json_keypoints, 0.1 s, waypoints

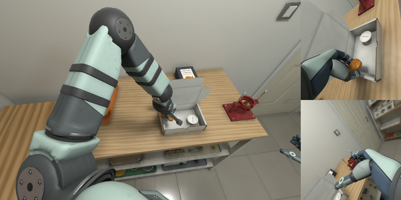R 477 -233 285, 46 88 -9, 87 -47 -16, 81, tips 13 -10 103, 18 89 104, 3 90 105, -11 90 102. L 474 161 105, -13 3 -99, -99 2 13, 28, tips 13 -20 104, 18 -61 105, 3 -60 105, -11 -59 102. Base. Head 32 52. Camera 118 38 702, 52 33 -78, 54 -84 0
{"right": {"points": [421.8, -338.6, 295.7, 433.7, -209.1, 293.1, 520.9, -256.4, 276.6], "thumb": [12.5, -10.4, 103.3], "index": [17.7, 89.0, 104.3], "middle": [3.3, 89.6, 105.3], "ring": [-10.5, 89.9, 102.2]}, "left": {"points": [490.0, 157.5, 224.1, 450.5, 161.7, 108.3, 498.0, 160.9, 102.0], "thumb": [13.2, -20.1, 103.9], "index": [17.9, -60.9, 104.7], "middle": [3.1, -60.4, 105.0], "ring": [-10.7, -58.5, 102.2]}, "base": [0.0, 0.0, 0.000], "head": [0.567, 0.900]}

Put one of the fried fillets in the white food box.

{"right": {"points": [421.8, -337.6, 296.4, 433.5, -208.0, 293.4, 520.7, -255.3, 276.9]}, "left": {"points": [504.7, 136.4, 218.9, 471.7, 140.7, 102.4, 504.5, 139.1, 97.8], "thumb": [13.3, -30.9, 101.5], "index": [17.8, -56.4, 104.3], "middle": [3.3, -55.3, 103.5], "ring": [-10.5, -56.8, 101.9]}, "base": [-0.1, 0.2, -0.001], "head": [0.554, 0.896]}
